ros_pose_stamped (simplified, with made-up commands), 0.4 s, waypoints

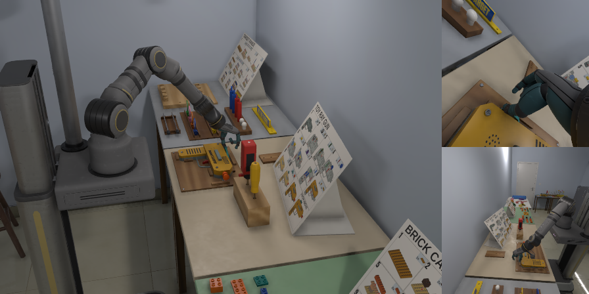R 508 307 39, 0 0 -100, 100 -8 0, 18, tips 13 18 104, 13 61 105, 5 36 62. Base. Camera 111 -1297 901, 19 87 -46, 98 -22 -1
pose: {position: {x: 0.5080, y: 0.3067, z: 0.0391}, orientation: {x: -0.736, y: -0.677, z: 0.000, w: 0.000}}
gripper: {position: 0.0177}
thumb: {thumb_x: 0.0131, thumb_y: 0.0181, thumb_z: 0.1041}
index: {index_x: 0.0128, index_y: 0.0605, index_z: 0.1050}
middle: {middle_x: 0.0053, middle_y: 0.0363, middle_z: 0.0623}
base: {forward: 0.0000, left: 0.0000, turn_left: 0.000}

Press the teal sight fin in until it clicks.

pose: {position: {x: 0.5084, y: 0.3032, z: 0.0406}, orientation: {x: -0.736, y: -0.676, z: 0.000, w: 0.000}}
gripper: {position: 0.0168}
thumb: {thumb_x: 0.0122, thumb_y: 0.0191, thumb_z: 0.1042}
index: {index_x: 0.0128, index_y: 0.0604, index_z: 0.1050}
middle: {middle_x: 0.0053, middle_y: 0.0366, middle_z: 0.0618}
base: {forward: 0.0000, left: 0.0002, turn_left: 0.000}
